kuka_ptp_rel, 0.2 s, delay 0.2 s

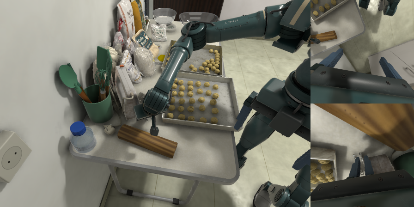R joints 62 55 -78 77 -123 96 135, 465 -473 747, -17 -44 -88, 93 -36 1, 13. L joints 103 -6 -85 62 -80 99 -111, 472 -92 1009, 0 0 -100, 0 100 0, 110. Torso joints 318. Camera 771 -107 1323, -48 -49 -73, -73 69 1

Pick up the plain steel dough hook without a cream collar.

R: PTP_REL {A1 -0.30, A2 0.08, A3 -0.06, A4 -0.29, A5 -0.10, A6 -0.50, A7 -0.14}
